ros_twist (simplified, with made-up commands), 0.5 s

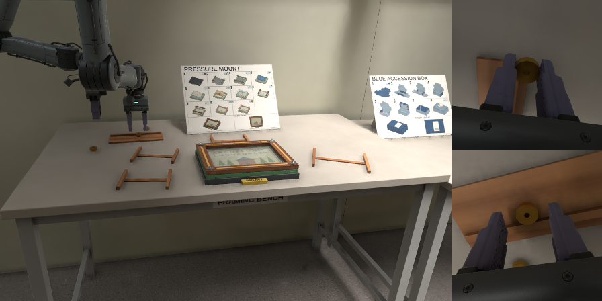R 285 16 48, 0 -1 -100, -87 50 0, 47. L 166 117 97, 0 0 -100, 50 87 0, 26. Base. Camera -355 -1198 485, 63 68 -37, 74 -67 3

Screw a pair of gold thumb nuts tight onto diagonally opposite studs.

right_twist: {linear: {x: 0.001, y: -0.001, z: -0.046}, angular: {x: 0.01, y: 0.01, z: 0.00}}
right_gripper: {position: 0.047}
left_twist: {linear: {x: 0.000, y: 0.000, z: 0.000}, angular: {x: 0.00, y: 0.00, z: 0.00}}
left_gripper: {position: 0.000}
cmd_vel: {linear: {x: 0.000, y: 0.000}, angular: {z: 0.000}}
